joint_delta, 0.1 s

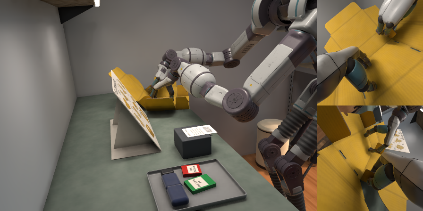R joints 40 50 -11 98 80 -57 -88, 741 -403 54, 60 -8 -80, 13 99 0, 0, tips 20 48 152, 25 65 153, 5 66 154. L joints 68 7 -61 95 14 -81 45, 686 -212 23, 0 -1 -100, -94 35 0, 63, tips 21 -16 153, 30 -99 155, 6 -99 154. Torso joints 441. Base. Camera 751 1185 489, -2 -95 -32, -100 5 -8

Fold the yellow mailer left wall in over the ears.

R501498499496500500496500t507531485i504479490m501491495 L498500499495496503502485t503495500i500500499m500499501 B500500500
